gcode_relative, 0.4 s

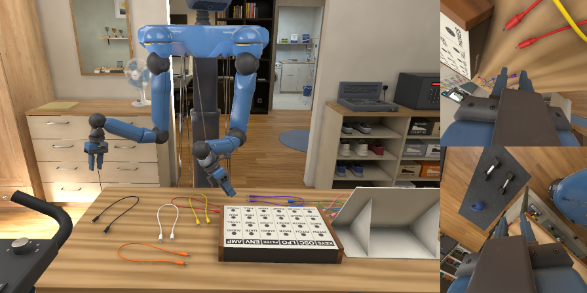R 290 -503 898, 12 -14 -98, -76 62 -18, 28. L 457 134 862, 11 56 -82, -88 -33 -35, 28. Base. Camera 1525 92 1469, -94 0 -35, -1 100 1

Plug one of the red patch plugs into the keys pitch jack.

T1 G91 G1 X74.3 Y82.2 Z2.4 A3.0 B-5.5 C6.8 S27.9
T2 G91 G1 X28.4 Y-80.6 Z-1.0 A18.0 B16.9 C-20.8 S27.6
